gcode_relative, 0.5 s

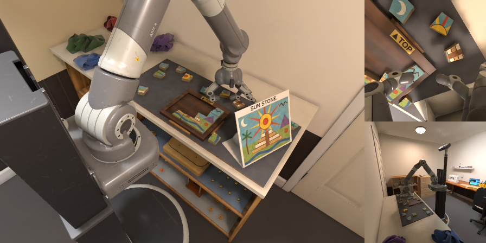R 593 12 889, 3 -3 -100, 80 -60 5, 45, tips 0 -35 157, 30 121 160, 0 33 160, -30 123 158. Base. Camera -64 -411 1570, 46 49 -74, 75 -66 3

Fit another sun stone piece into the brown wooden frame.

G91 G1 X84.5 Y-15.5 Z-16.1 A-0.1 B0.0 C27.1 S44.9
